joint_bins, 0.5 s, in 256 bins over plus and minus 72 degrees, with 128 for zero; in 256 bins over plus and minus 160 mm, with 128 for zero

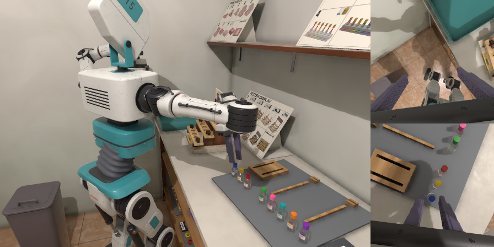R joints 112 90 -119 131 -103 97 -35, 292 -435 901, -6 -25 -97, -97 24 0, 35. L joints 128 60 -97 116 -61 105 -91, 351 266 1116, 0 0 -100, 51 -86 0, 128. Torso joints 358. Base. Camera -528 -825 1407, 72 59 -36, 63 -78 -1

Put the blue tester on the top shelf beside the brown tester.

122 126 124 127 123 121 130 69 128 128 128 128 128 128 128 255 128 128 128 128
